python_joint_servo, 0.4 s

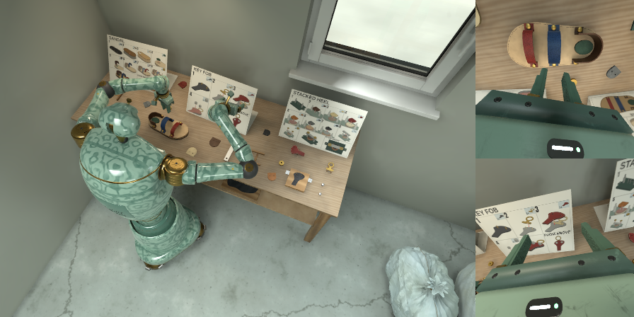R joints 85 67 -56 127 -157 93 28, 565 -303 328, 82 0 -58, 1 -100 1, 99. L joints 93 25 -83 92 126 -119 89, 508 100 146, -7 3 -100, 30 95 1, 30. Torso joints 267. Base. Camera -362 -730 1589, 44 19 -88, 39 -92 -1
right.servo_j([1.481, 1.171, -0.982, 2.208, -2.734, 1.617, 0.483])
right.gripper.move(0.099)
left.servo_j([1.625, 0.432, -1.457, 1.601, 2.207, -2.078, 1.561])
left.gripper.move(0.030)
torso.move(0.267)
base.move(0.000, 0.000, 0.000)

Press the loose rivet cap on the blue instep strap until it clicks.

right.servo_j([1.484, 1.171, -0.981, 2.208, -2.733, 1.620, 0.481])
left.servo_j([1.766, 0.454, -1.486, 1.752, 2.491, -2.218, 1.537])
left.gripper.move(0.066)
